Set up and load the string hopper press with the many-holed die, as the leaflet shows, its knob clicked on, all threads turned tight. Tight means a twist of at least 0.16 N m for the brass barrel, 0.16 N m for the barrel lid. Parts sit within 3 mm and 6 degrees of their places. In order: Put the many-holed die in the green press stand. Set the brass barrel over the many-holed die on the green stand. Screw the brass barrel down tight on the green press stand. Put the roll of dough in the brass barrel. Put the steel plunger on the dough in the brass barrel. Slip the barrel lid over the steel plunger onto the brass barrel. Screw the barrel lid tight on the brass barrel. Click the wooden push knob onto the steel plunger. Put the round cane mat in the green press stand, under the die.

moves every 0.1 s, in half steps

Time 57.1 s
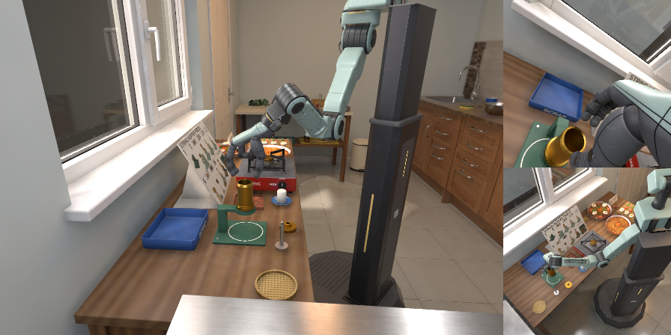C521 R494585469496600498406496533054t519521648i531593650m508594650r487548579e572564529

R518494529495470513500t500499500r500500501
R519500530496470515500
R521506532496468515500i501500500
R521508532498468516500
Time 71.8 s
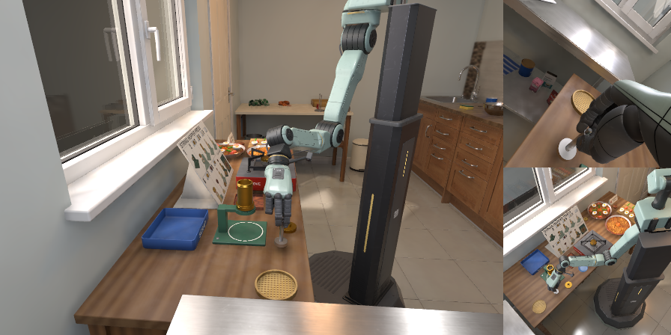C521 R522615447499600492487492401002t520545648i530567650m508564649r487549574e577575546

R499412502r500501497
R498402503
R498398503r500501497
R493396502
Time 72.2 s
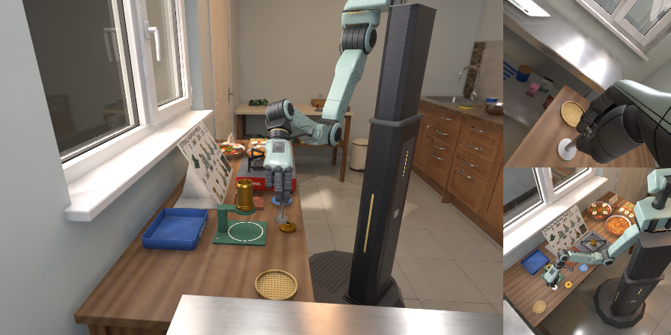C521 R521594448498600492487492401002t520545648i530567650m508564649r487550570e573572542

R491398505
R487398510m500497499r500501498
R478402516
R458422528
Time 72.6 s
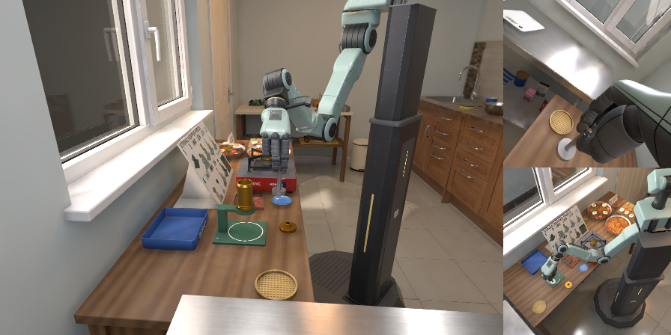C521 R518572450499600492487492401002t520545648i530567650m508564649r487551568e565566537

R438444543
R425464553
R422478558
R425494553
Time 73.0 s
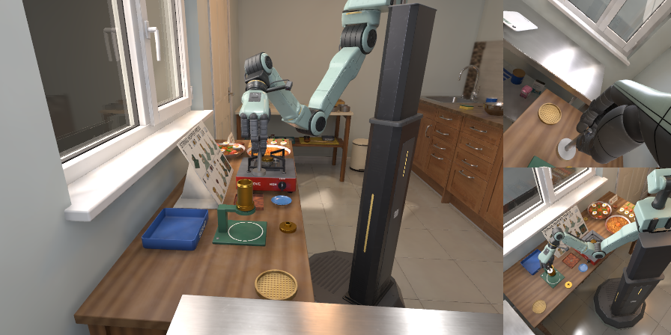C521 R502563461499600492487492401002t520545648i530567650m508564649r487551567e555561539

R436510546
R461526528
R486536512
R499526502502500501500
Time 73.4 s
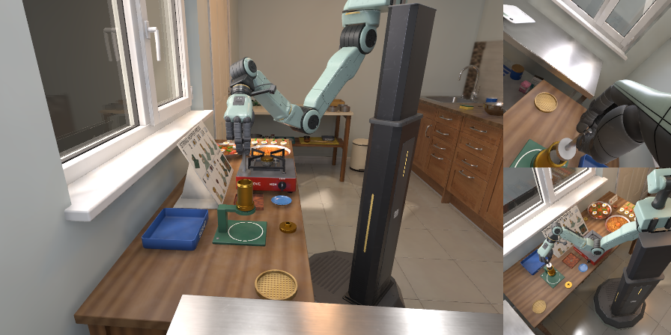C521 R493568468499600492488492401002t520545648i530567650m508564649r487551567e551561543

hold
hold
hold
R499510504495500496500
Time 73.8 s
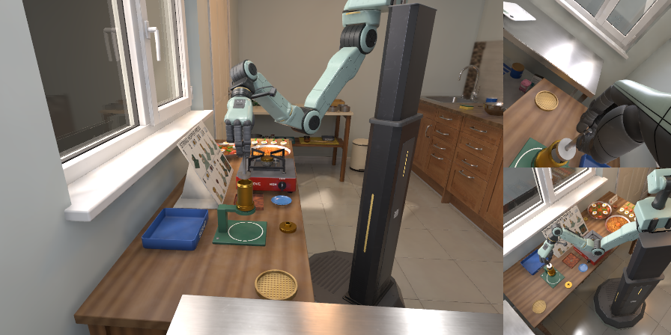C521 R493569468499600493488493401002t520545648i530567650m508564649r487551567e552561543

R499520504492500494500
R498520503i499495498r500501500
R499516502
R500518500
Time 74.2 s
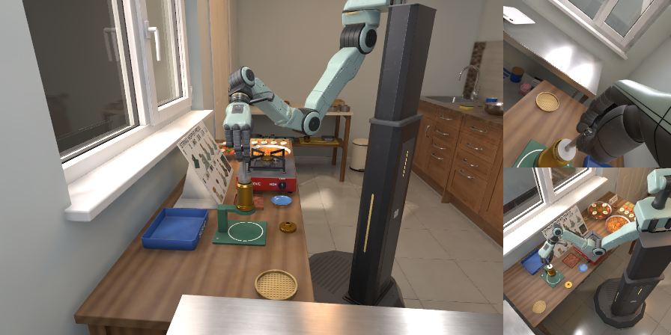C521 R493573468502599490487490401002t520545648i530567650m508564649r487551567e553563546

R501520498
R502524501
R502528501
R499526502
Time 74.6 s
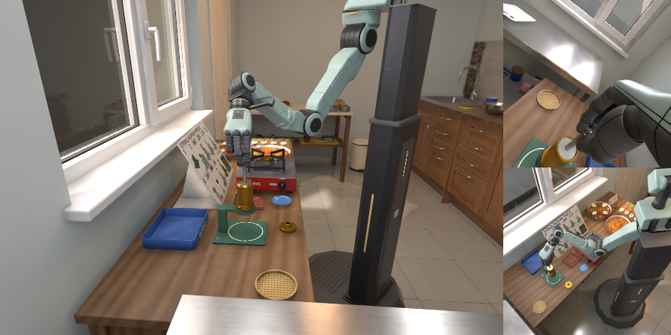C521 R493577468501599489487490401001t520545648i530567650m508564649r487552567e554564547

R500522500
hold
hold
hold
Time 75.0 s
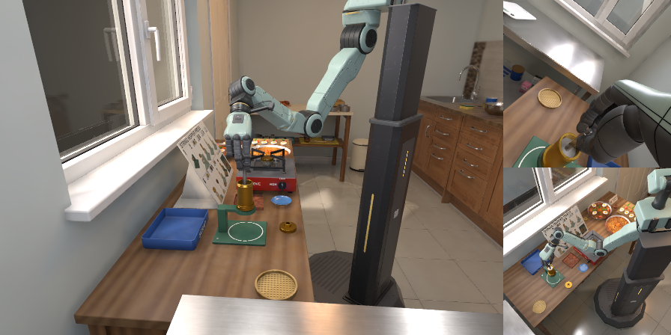C521 R493580468501599489487490401001t520545648i530567650m508564649r487552567e555565547

R500504500t500503499i500498499m500499500
Rt500499500i500499500m500499500
Ri500501500m500501500
R500500500
R500488500t500499500i500501500m500502500
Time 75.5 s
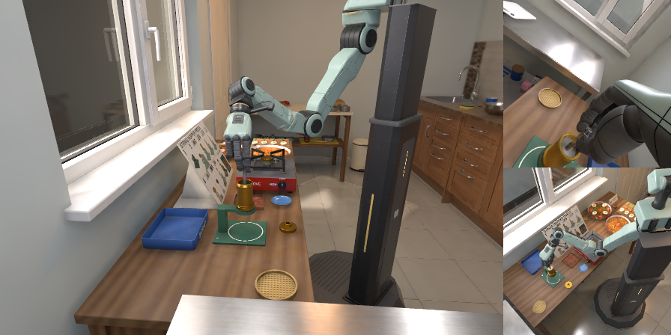C521 R493580468502599490487490401004t520543648i531569650m508565649r487552567e555565547

R500472500i500501500m500502500
R502462501t500495500i500505500m500506500r500500501
R502462501t500491500i500509500m500512500r500498505
R500476500t500489500i500511500m500514500r500497508
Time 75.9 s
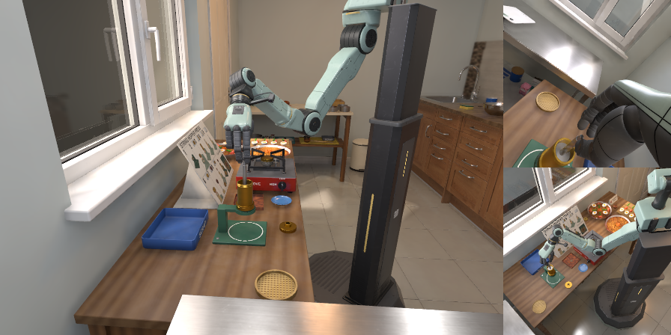C521 R493573468501599489487490401019t520537648i531575650m508574649r487550570e553563546

Rt500493500r500497508
Rr500499506
Rm500501501r500500504
R502498501499500502500t500498501i500501500m500501501r500500503
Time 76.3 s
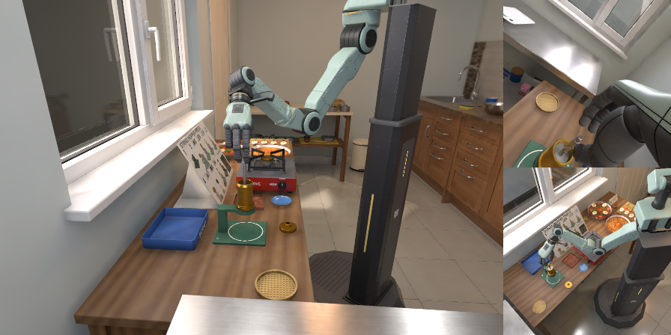C521 R493572468501599489487490401030t520532648i531581650m508581650r487548578e552563545

R512490504493500505500t500495500i500505500m500505500
R523488506489500511500t500492500i500508500m500508500
R538510510484502518500t500490500i500510500m500510500
R553536514481502521500t500489500i500511500m500511500
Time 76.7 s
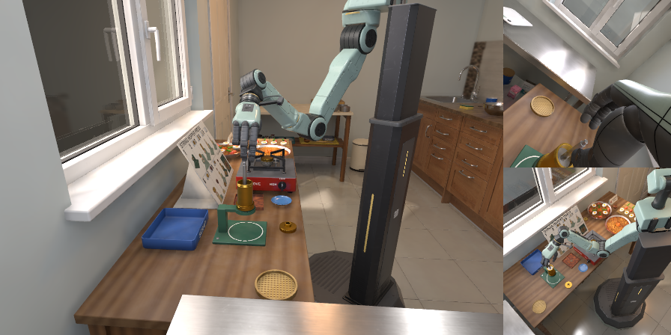C521 R499573469491597480488479403049t519523649i531590650m508590650r487548580e559569550

R562552515480500520500t500489500i500511500m500511500
R560560514481500518500t500489500i500510500m500510500
R563568514483500515500
R564572515487500510500
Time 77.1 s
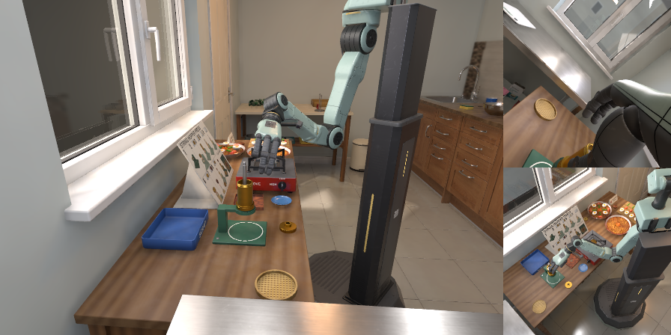C521 R512586472478592467492464407072t519511649i531601650m508601650r487548580e581582563

R566572513
R565572511502500497500
R555576508512500491500
R542580505521500486500
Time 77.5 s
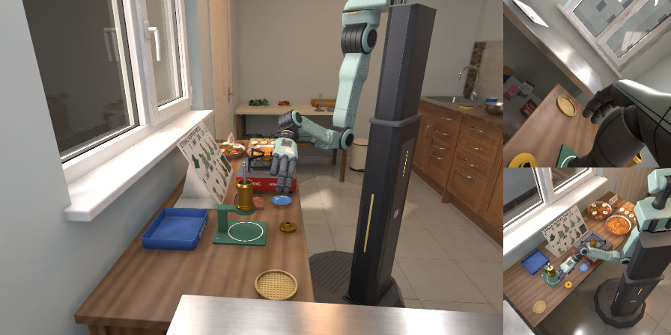C521 R525603474481594471490469405073t519510649i531602650m508602650r487548580e596586572

R529576502526500483500
R517568498528500481500
R508560496528498481500
R502550497525498484500
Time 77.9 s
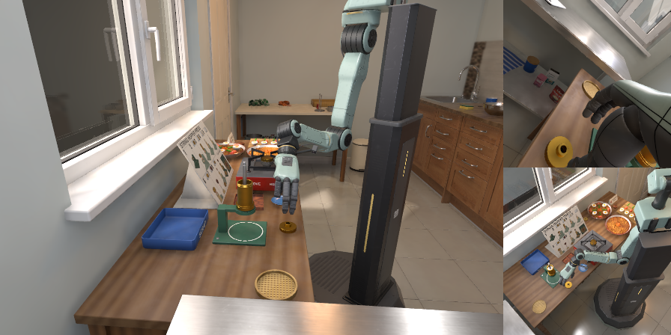C521 R529618474495600491488491401073t519510649i531602650m508602650r487548580e593585568

R501544498519500489500
R501538498511500493500
R500524500505500497500
hold
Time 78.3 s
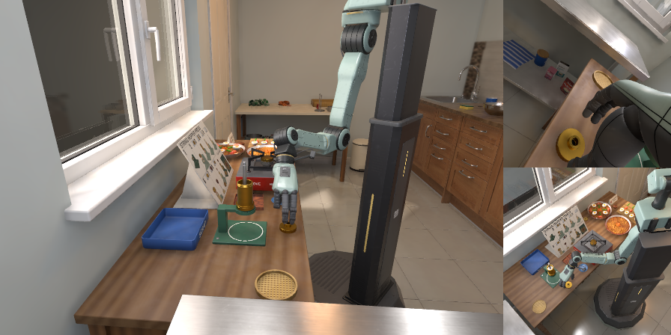C521 R530625474500600499488499401073t519510649i531602650m508602650r487548580e589584564

R500500500
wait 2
R500510500
R500524500t500502500i500499500m500499500
R500536500t500506500i500496500m500496500
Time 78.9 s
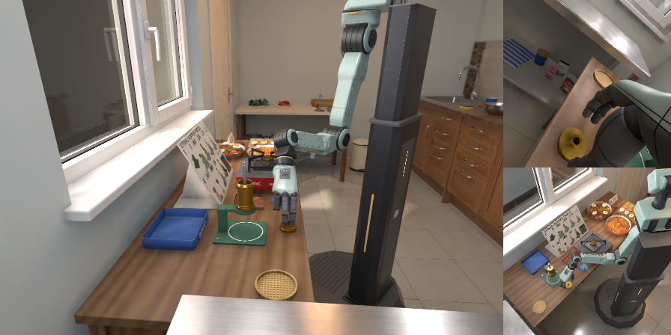C521 R530628474500600499488499401072t519510649i531602650m508602650r487548580e590584565

R500544500t500509500i500492500m500492500
R500540500t500511500i500490500m500490500
R499530502t500510500i500489500m500489500
R499518502t500502500i500499500m500499500
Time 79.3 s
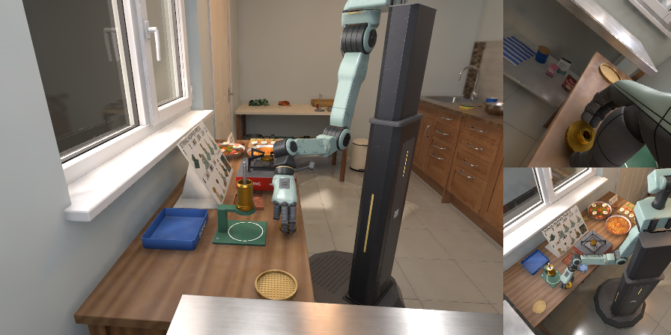C521 R529636474500600499488499401053t520520649i531592650m508592650r487548580e590584565

Rt500505499i500499499m500499499r500500498
R502508501t500507499r500500496
Rt500509499i499495500m500495499
Rt500510499i499495500r500500496
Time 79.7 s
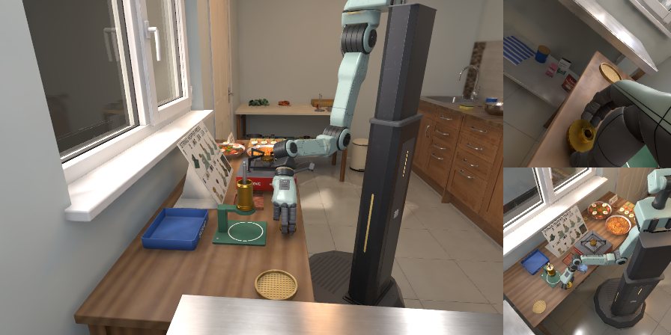C521 R530637474500600499488499401053t519520648i531592649m508592649r487548576e590584565

R500504500t501511499i499495500m500494499r500500497
Rt501513498i499494499r500500497
Rt501514498m500494499r500501497
Rr500501497
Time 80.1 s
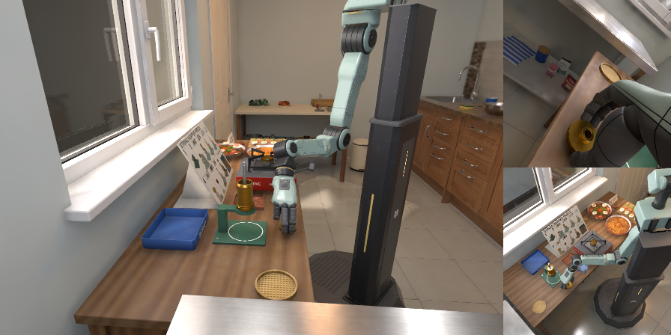C521 R529637474500600499488499401052t519520648i531591650m508591649r487549572e590584565

R500486500
R500462500r500501497
R500436500
R500418500
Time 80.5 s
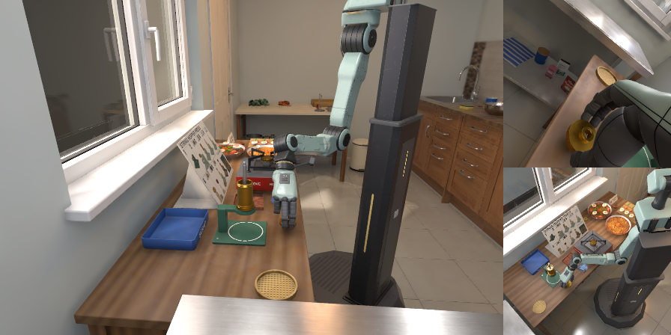C521 R530629474500600499488499401052t519521648i531591650m508592650r487550569e590584565

R498406499r500502499
R497402500
R496400499
R496400499
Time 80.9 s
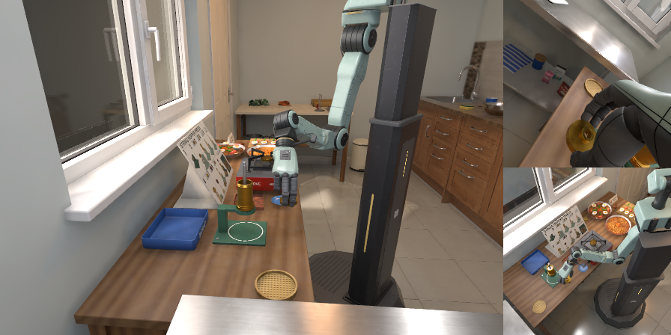C521 R529608474499600499488499401052t519521648i531591650m508592650r487552568e586583561

R494398498
R494400498
R490400497
R487400497
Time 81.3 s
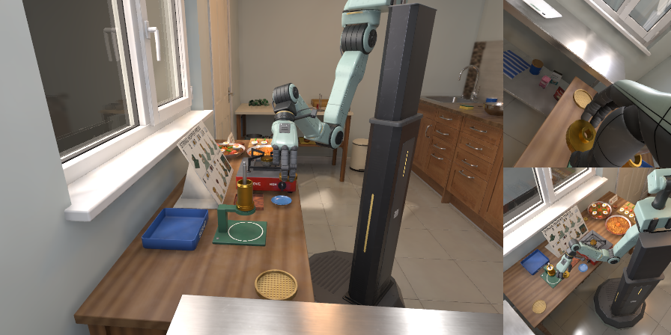C521 R528586474499600499488499401052t519521648i531591650m508592650r487552568e578578554

R481402495
R474404495
R452426490
R426454485
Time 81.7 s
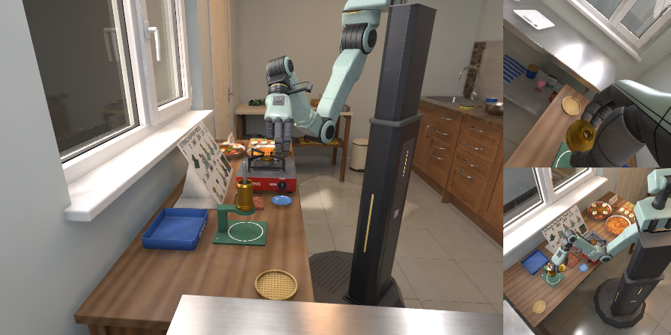C521 R521566473499600499488499401052t519521648i531591650m508592650r487552568e565570544

R410472482
R405480482
R412492482
R423506485
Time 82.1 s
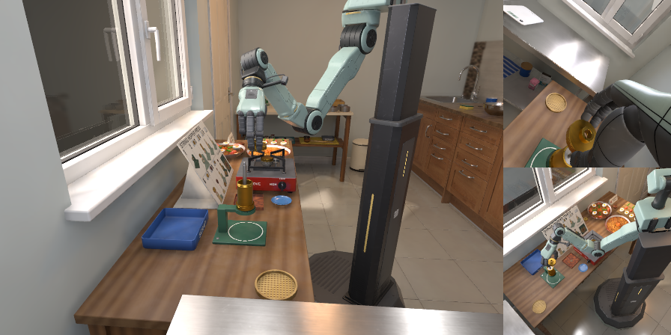C521 R501562469501600500488500401052t519521648i530591650m508592650r487552568e552559540

R447522489
R477536494
R496530499
R502512501
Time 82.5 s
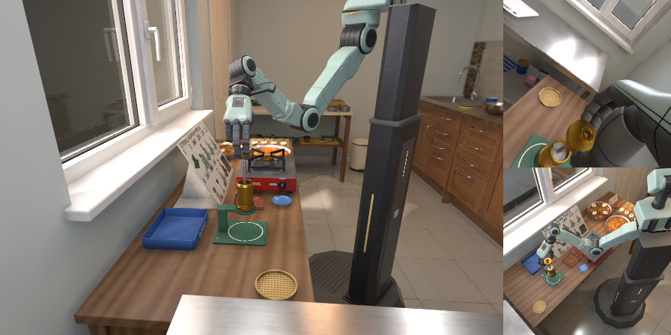C521 R493568467500600499488500401052t519521648i530591650m508592650r487552568e550558540

hold
hold
R500508500
R500518500
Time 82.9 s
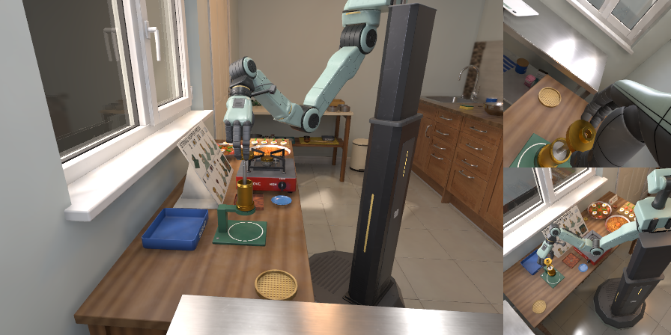C521 R493569467500600499488499401052t519521648i530591650m508592650r487552568e550559541

R502520501
R502518501
R500520500
R500524500
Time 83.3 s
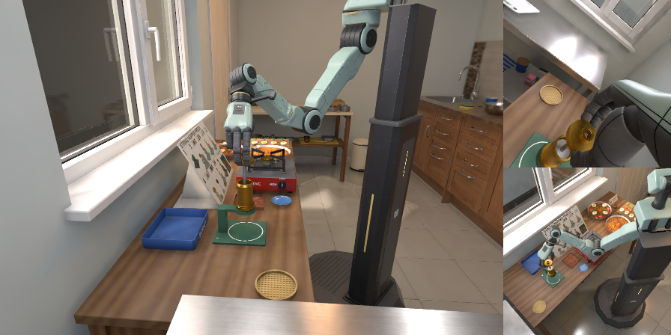C521 R493574467500600499488499401052t519521648i530591650m508592650r487552568e552560542

R500530500
R502536501
R502542501
R502544501
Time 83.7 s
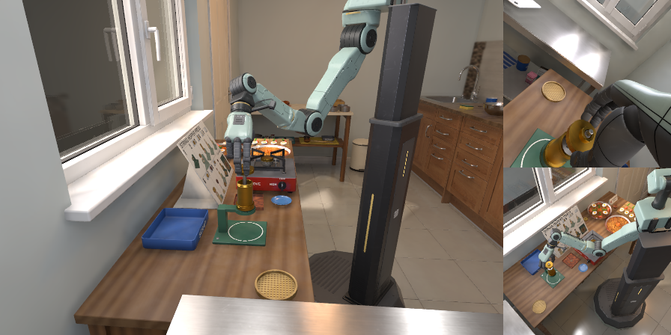C521 R493582468500600499488499401052t519521648i530591650m508592650r487552568e554563544

R500536500
R500532500
R500526500
R500518500
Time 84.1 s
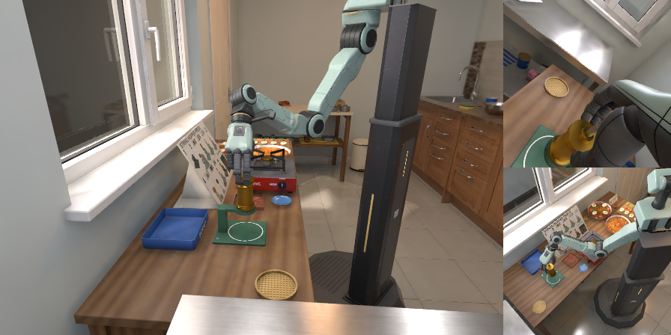C521 R493590467500600499488499401052t519521648i530591650m508592650r487552568e556565545

R502508501
hold
hold
R500502500500522500500t501515498i500493499m499492498
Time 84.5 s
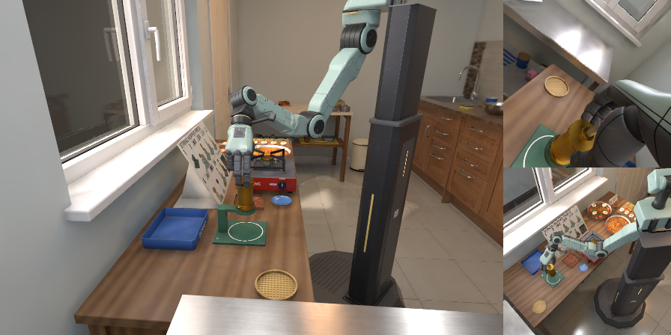C521 R493590467500600499488499401052t519521648i530591650m508592650r487552568e557565545

R500502500500546500500t501518497i500492499m499491498
R502502501500562500500
R500502500500570500500i499492499
R500502500502574501500m500491498
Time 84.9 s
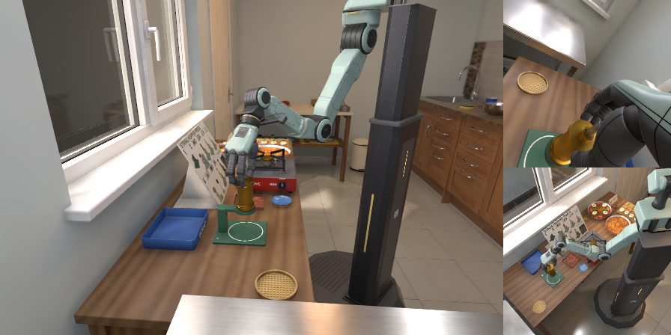C521 R493590467500600499447499415051t519521648i531591650m508591649r487552568e565570546

R500502500502576501500
R500502500500576500500
R500502500500576500500
R500502500502574501500
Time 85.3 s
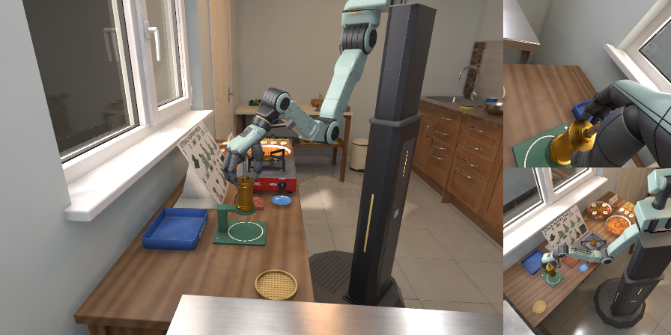C521 R493590467500600499409499459051t519521648i531591650m508591649r487552568e571571542

R500502500502576501500
R498502499503580500500
R497502500503580500500
R497502500502580501500
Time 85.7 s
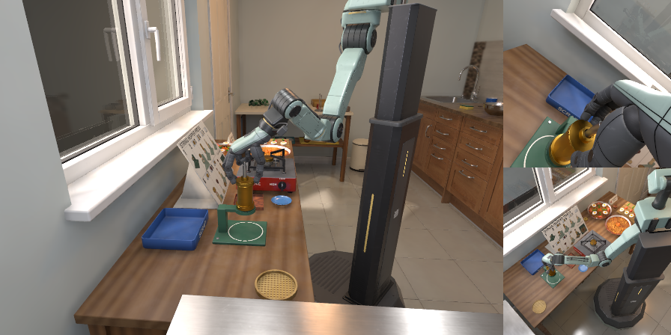C521 R493591467499600500402499518051t519521648i531591650m508591649r487552568e571566531

R497502500500580500500
R499502502501570498500
R499502502501554498500t502515498i499494499m500494499
R499502502501532498500t501506500i500498500m500498500
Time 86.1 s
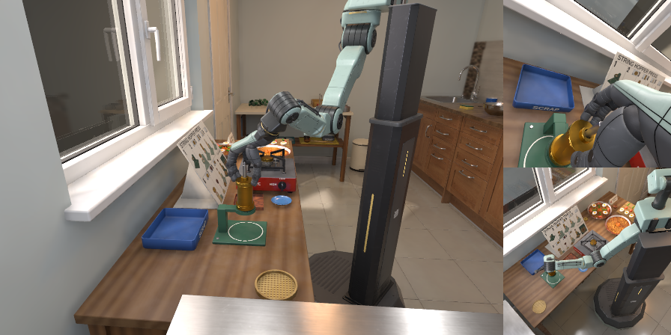C521 R493591467499600500424499565051t519521648i531590650m508591649r487552568e566555520

Rt500499500i500501500m500501500
R499504502
R499508502500496500500i500501500m500501500
R500508500500476500500t500500499i500501500m500501500
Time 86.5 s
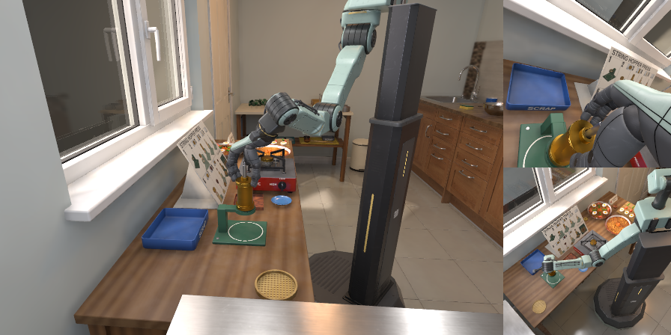C521 R493591467499600501427499568055t519518648i531592650m508592650r487552568e566553519

R500504500500452500500t500499500i500503500m500503500
R499500502500434500500t500495500i500507500m500506500r500499503
R500498503500424500500t500494500m500506500r500497507
R502498501500420500500t501496500r500497508
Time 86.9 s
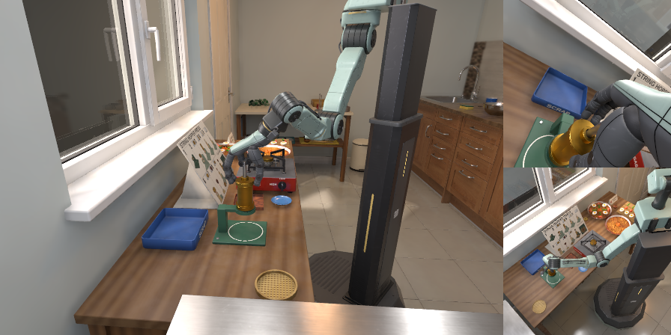C521 R493592468499600501404499527065t519514648i531598650m508597650r487550571e571564529

R500500500497420500500t501499500r500498507
R500500500497420500500i499501500r500499505
R500500500498422499500r500500503
R500500500498426499500r500500502
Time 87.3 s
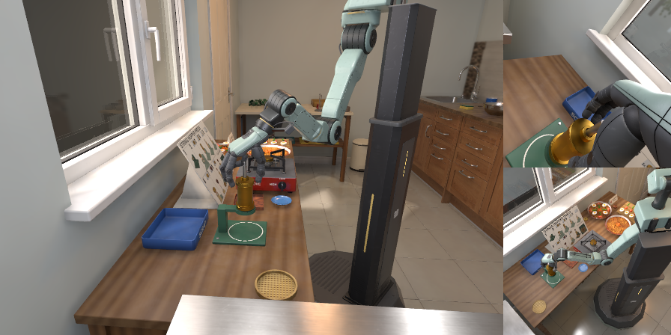C521 R493592467499600501406499467067t520513648i531599650m508599650r487548579e572571540

R500500500497428500500
R500500500498428499500
R499498502498426499500
R497498500498426499500
